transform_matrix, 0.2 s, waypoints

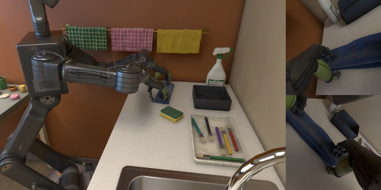R 548 -104 931, 8 -2 -100, 97 -23 8, 43, tips 15 18 125, 21 76 125, 4 76 125, -13 76 122, -28 79 109. L 645 62 930, 9 3 -100, -99 15 -9, 44, tips 15 -17 124, 21 -77 125, 4 -76 125, -13 -77 122, -27 -78 110. Base. Camera 176 -1070 1483, 25 85 -46, 96 -28 0
right matrix: 0.235 0.969 0.077 0.548 0.972 -0.235 -0.016 -0.104 0.003 0.078 -0.997 0.931; gripper: 0.043; thumb: 0.015 0.018 0.125; index: 0.021 0.076 0.125; middle: 0.004 0.076 0.125; ring: -0.013 0.076 0.122; little: -0.028 0.079 0.109
left matrix: -0.144 -0.985 0.094 0.645 -0.989 0.147 0.028 0.062 -0.042 -0.089 -0.995 0.930; gripper: 0.044; thumb: 0.015 -0.017 0.124; index: 0.021 -0.077 0.125; middle: 0.004 -0.076 0.125; ring: -0.013 -0.077 0.122; little: -0.027 -0.078 0.110
base: 0.000 0.000 0.000

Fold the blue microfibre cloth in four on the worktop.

right matrix: 0.239 0.968 0.073 0.549 0.971 -0.239 -0.015 -0.105 0.003 0.074 -0.997 0.930; gripper: 0.035; thumb: 0.015 0.026 0.124; index: 0.021 0.072 0.125; middle: 0.005 0.074 0.125; ring: -0.013 0.070 0.122; little: -0.028 0.073 0.109
left matrix: -0.144 -0.986 0.089 0.646 -0.989 0.147 0.029 0.063 -0.042 -0.084 -0.996 0.929; gripper: 0.036; thumb: 0.016 -0.025 0.123; index: 0.021 -0.072 0.125; middle: 0.004 -0.074 0.125; ring: -0.013 -0.071 0.122; little: -0.027 -0.072 0.110
